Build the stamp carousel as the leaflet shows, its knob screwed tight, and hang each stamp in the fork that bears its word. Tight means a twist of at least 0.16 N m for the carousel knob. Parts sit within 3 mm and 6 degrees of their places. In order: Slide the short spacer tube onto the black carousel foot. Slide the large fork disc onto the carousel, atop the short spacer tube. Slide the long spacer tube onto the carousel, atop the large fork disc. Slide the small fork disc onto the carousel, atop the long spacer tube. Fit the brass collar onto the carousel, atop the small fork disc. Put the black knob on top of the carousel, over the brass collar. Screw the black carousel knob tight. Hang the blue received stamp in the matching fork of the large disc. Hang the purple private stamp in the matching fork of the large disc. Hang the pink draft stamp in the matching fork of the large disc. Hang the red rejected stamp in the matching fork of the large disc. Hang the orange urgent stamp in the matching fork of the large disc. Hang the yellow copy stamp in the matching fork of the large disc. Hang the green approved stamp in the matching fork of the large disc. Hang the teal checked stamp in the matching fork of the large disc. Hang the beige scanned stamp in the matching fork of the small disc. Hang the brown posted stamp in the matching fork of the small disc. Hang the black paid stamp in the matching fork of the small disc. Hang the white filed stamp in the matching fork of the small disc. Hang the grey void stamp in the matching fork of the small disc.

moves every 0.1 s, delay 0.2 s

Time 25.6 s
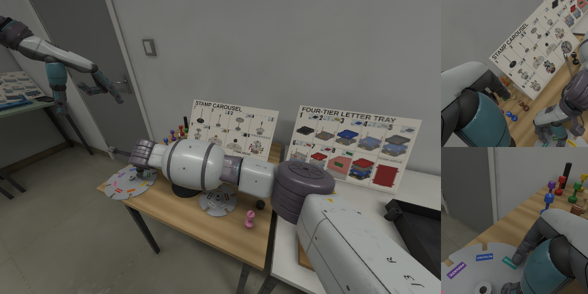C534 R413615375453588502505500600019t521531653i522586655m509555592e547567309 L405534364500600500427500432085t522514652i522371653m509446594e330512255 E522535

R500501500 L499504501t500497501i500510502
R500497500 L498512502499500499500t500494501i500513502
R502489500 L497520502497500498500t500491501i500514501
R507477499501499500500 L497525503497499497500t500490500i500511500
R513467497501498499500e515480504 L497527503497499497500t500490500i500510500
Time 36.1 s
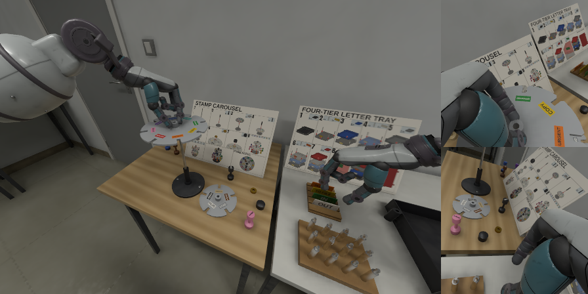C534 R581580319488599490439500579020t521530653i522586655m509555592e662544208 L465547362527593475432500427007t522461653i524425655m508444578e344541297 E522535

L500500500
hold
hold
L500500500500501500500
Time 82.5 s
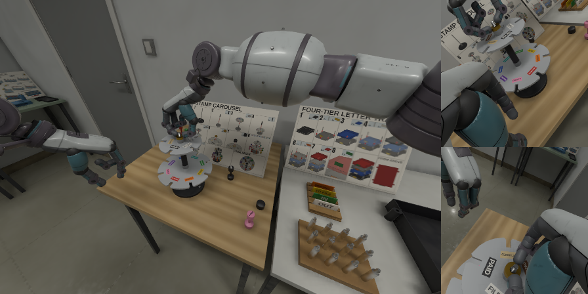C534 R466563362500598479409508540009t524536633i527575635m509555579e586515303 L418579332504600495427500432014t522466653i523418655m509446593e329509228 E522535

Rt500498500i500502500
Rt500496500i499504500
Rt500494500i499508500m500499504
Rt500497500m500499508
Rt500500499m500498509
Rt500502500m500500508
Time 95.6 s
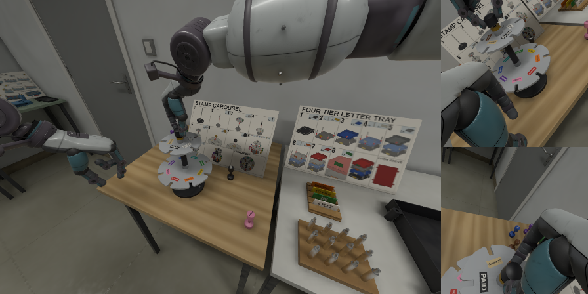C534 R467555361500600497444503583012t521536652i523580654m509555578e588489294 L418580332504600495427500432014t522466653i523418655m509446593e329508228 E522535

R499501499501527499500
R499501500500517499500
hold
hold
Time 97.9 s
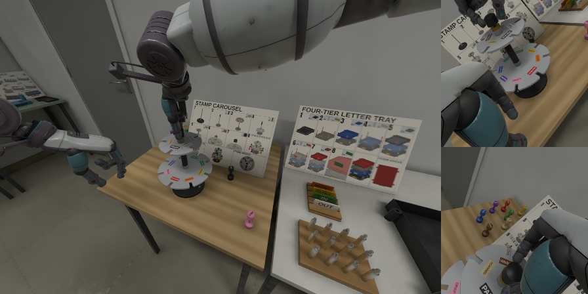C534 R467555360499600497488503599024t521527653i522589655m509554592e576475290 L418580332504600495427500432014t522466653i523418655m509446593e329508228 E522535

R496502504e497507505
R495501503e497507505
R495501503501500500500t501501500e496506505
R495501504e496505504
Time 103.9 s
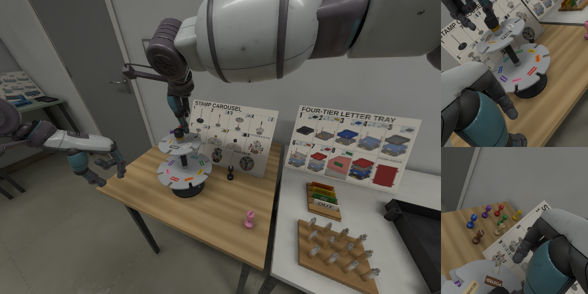C534 R467556372501600500488500599029t508522652i522589655m509554593e576488297 L418580332504600495427500432014t522466653i523418655m509446593e329508228 E522535

R501500494t513501502
R499500494t513503502
R498500493t512505501
R497500493t512506500e500496498
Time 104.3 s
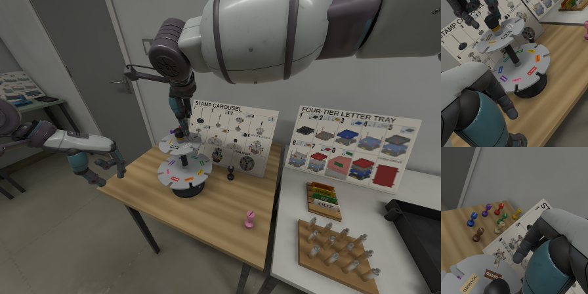C534 R469556370501600500488500599034t514517653i522589655m509554593e578488296 L418580332504600495427500432014t522466653i523418655m509446593e329508228 E522535

R496500494t512507500e498495498
R494500495t511508500e497496499
R492500496t511509500
R491500497t510511499
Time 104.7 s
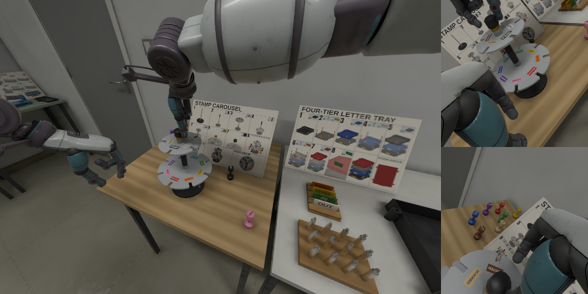C534 R469556367501600500487500599032t519520654i522589655m509554593e579487296 L418579332504600495427500432014t522466653i523418655m509446593e328508228 E522535

R491500497t510513499
R492500499t510515499
R492500502t509517498
R492500504t506518498
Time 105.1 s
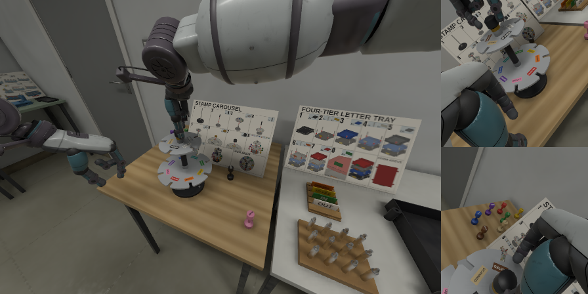C534 R467556365501600500487500599032t522519654i522589655m509554593e578486296 L418579332504600495427500432014t522466653i523418655m509446593e328508228 E522535

R493500505t503520497
R495500505t500519497
R497500506t498517497
R499500507t496513497
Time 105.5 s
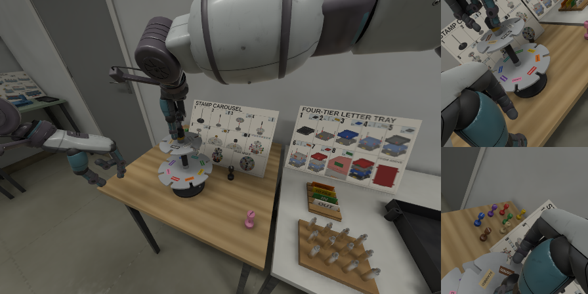C534 R464556365501600500487500599028t531523654i522589655m509554593e576486297 L418579332504600495427500432014t522466653i523418655m509446593e329508228 E522535

R500500508t494509498
R501500508t492505499
R501500507t490500500
R502500506t488497501
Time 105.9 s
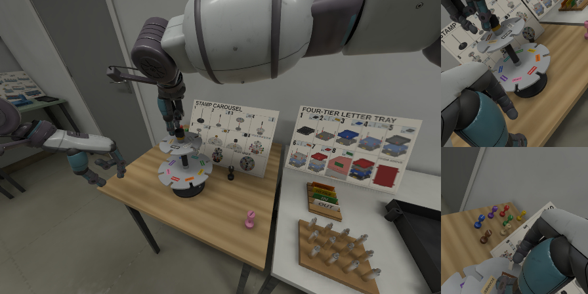C534 R462556367501600500488500599014t533537651i522589655m509554593e573487298 L418580332504600495427500432014t522466653i523418655m509446593e329508228 E522535

R504500505t486495501
R506500505t485493501e503499499
R508501505t485491501e504498498
R509501505t484488501
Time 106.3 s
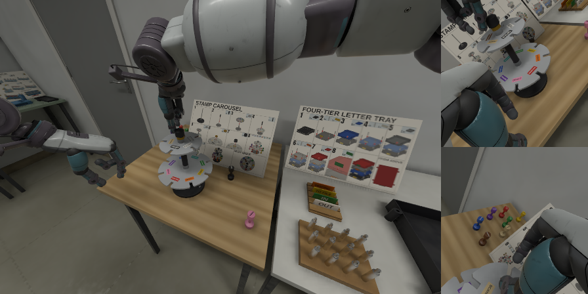C534 R462556369501600500488500599013t528538652i522589655m509554593e573487298 L418580332504600495427500432014t522466653i523418655m509446593e329508228 E522535

R509501502t486485501
R509501499t488482501
R508501497t493480501
R506501496t497480502
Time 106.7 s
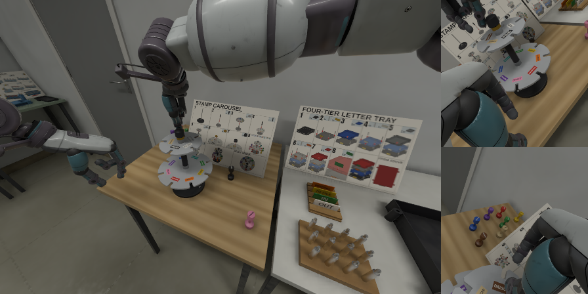C534 R464555372501600500489500599012t518540651i522589655m509554593e573487298 L418580332504600495427500432014t522466653i523418655m509446593e329508228 E522535

R504502496t500481502
R503502495t503485502
R502501494t506490501
R502500494t509495501
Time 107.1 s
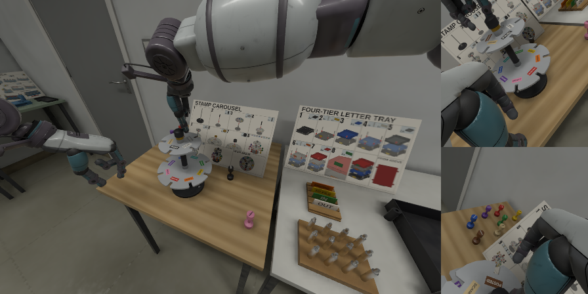C534 R467556372501600500488500599027t508525652i522589655m509554593e576488297 L418580332504600495427500432014t522466653i523418655m509446593e329508228 E522535

R502500494t512498501
R501500494t514501501
R499500494t513503501
R497500493t512505501
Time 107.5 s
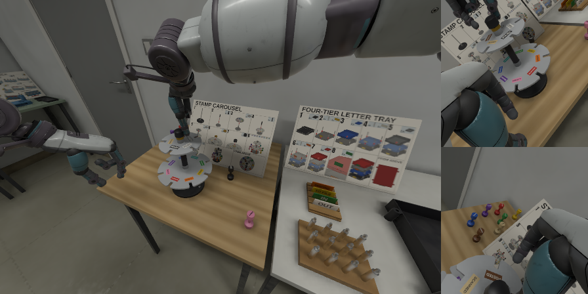C534 R469556370501600500488500599033t513518653i522589655m509554593e578488296 L418580332504600495427500432014t522466653i523418655m509446593e329508228 E522535

R496500493t512506501
R495500493t512506500
R493500494t512507500
R492500496t512508500
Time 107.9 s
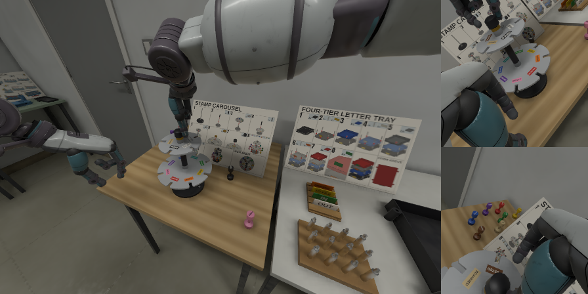C534 R469556368501600500487500599031t518521654i522589655m509554593e579487296 L418580332504600495427500432014t522466653i523418655m509446593e328508228 E522535

R491500498t512510499
R491500499t511512499
R491500499t510515498e492495500
R490500501t510516498
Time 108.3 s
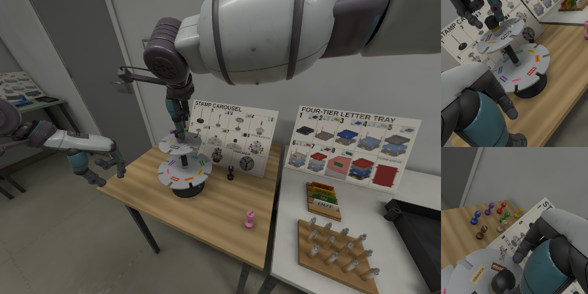C534 R468556366501600500487500599033t521519654i522589655m509554593e578487296 L418579332504600495427500432014t522466653i523418655m509446593e329508228 E522535

R490499503t510517498
R489499504t512519498
R489499505t513521497
R489499506t515523497
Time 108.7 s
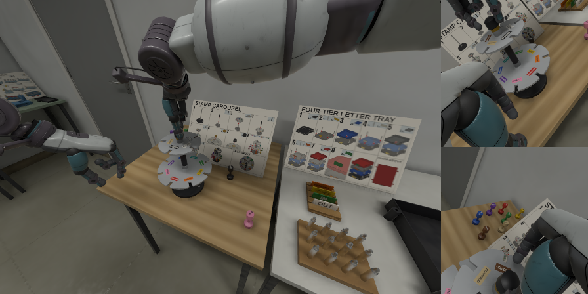C534 R466556365501600500487500599032t519519654i522589655m509554593e576486296 L418579332504600495427500432014t522466653i523418655m509446593e328508228 E522535

R489500508t516526496
R498501502500500500500t517529496
R499501500t519532495
Rt517532494
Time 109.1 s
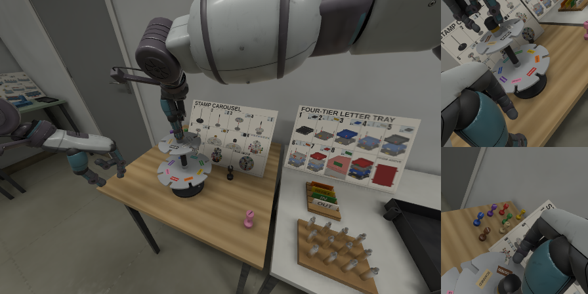C534 R464556366501600500486500599036t516515654i522589655m509554593e574486297 L418579332504600496427500432014t522466653i523418655m509446593e328508228 E522535

Rt516531494
Rt516532493
Rt516533493
Rt516533492
R497499502t516534492
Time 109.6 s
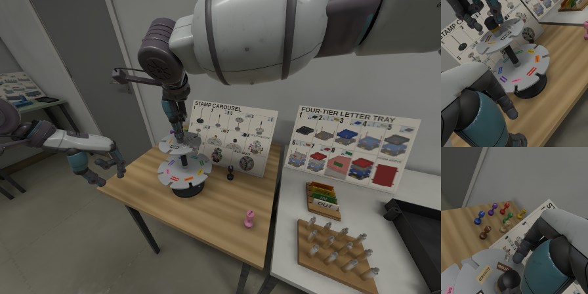C534 R466556365502600500485500599030t520521654i522589655m509554593e576487297 L418579332504600496427500432014t522466653i523418655m509446593e328508228 E522535

R501498496t516535491e506502499
R502498492e510507500
R500497493e506509502
R497497497t510523493e501507503
